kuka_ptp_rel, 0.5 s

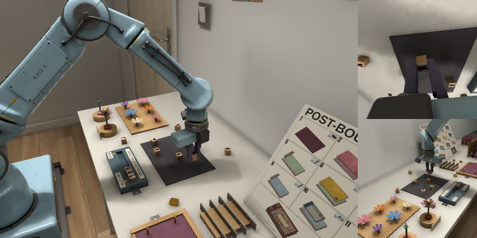R joints -6 42 -21 96 5 53 46, 598 -72 58, 0 0 -100, -99 -12 0, 17. Torso joints 462. Camera 269 -642 549, 37 78 -49, 90 -43 -1

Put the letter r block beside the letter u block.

PTP_REL {A1 -7.91, A2 -10.82, A3 -3.59, A4 19.98, A5 -0.01, A6 -5.53, A7 7.36}
GRIP(11.2)
